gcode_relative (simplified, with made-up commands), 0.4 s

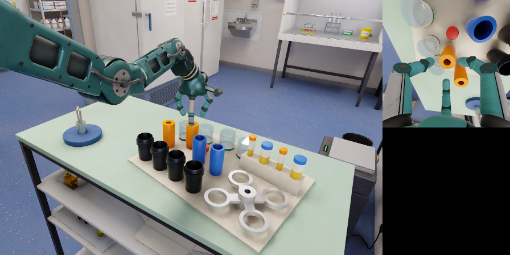R 714 -46 137, 13 4 -99, -77 64 -7, 57, tips 0 -36 153, 32 19 153, -32 19 152. Base. Camera -14 -369 528, 80 36 -48, 42 -90 3

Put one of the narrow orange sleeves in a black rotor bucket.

G91 G1 X2.0 Y-0.9 Z0.3 A0.4 B0.3 C1.7 S57.3
